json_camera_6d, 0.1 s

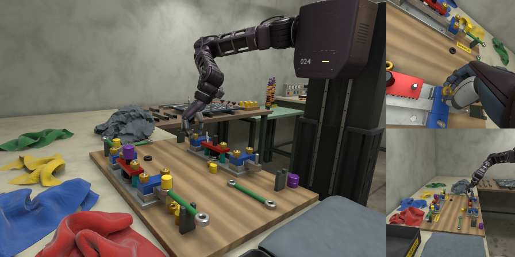R 6 19 842, 17 94 28, -96 23 -19, 15, tips 11 25 104, 20 51 106, 5 52 105, -8 34 48, -18 34 44. Base. Camera 319, 3 -97 -25
{"arm": {"position": [0.006, 0.019, 0.842], "rotation": [0.239, 0.239, -0.941, -0.956, 0.226, -0.185], "gripper": 0.015, "thumb": [0.011, 0.025, 0.104], "index": [0.020, 0.051, 0.106], "middle": [0.005, 0.052, 0.105], "ring": [-0.008, 0.034, 0.048], "little": [-0.018, 0.034, 0.044]}, "base": [0.000, 0.000, 0.000]}

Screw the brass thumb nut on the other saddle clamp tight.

{"arm": {"position": [0.007, 0.019, 0.842], "rotation": [-0.146, 0.241, -0.959, -0.975, 0.129, 0.181], "gripper": 0.000, "thumb": [0.014, 0.041, 0.100], "index": [0.018, 0.042, 0.103], "middle": [0.005, 0.045, 0.102], "ring": [-0.009, 0.034, 0.048], "little": [-0.018, 0.035, 0.043]}, "base": [0.000, 0.000, 0.000]}
